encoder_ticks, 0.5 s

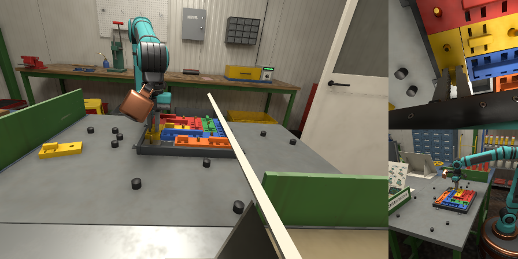R joints 5 -9 114 0 75 16, 557 -45 52, 0 0 -100, 36 93 0, 11. Camera 1130 -166 303, -83 40 -39, 40 91 7
2108,1949,3341,2049,2900,2231,11

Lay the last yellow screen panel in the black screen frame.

2108,1948,3338,2049,2904,2230,29
